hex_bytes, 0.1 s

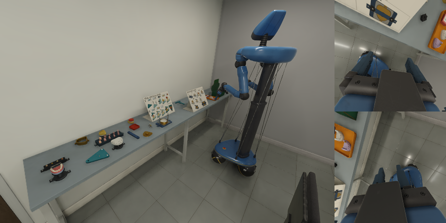R 1129 600 2011, -16 90 40, 97 23 -13, 35. L 717 606 1841, -17 90 39, 54 -25 81, 94. Base. Camera 1622, 1 41 91, 100 -1 0

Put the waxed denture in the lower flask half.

800800800800800800A028008008008008008000008A07E57F6
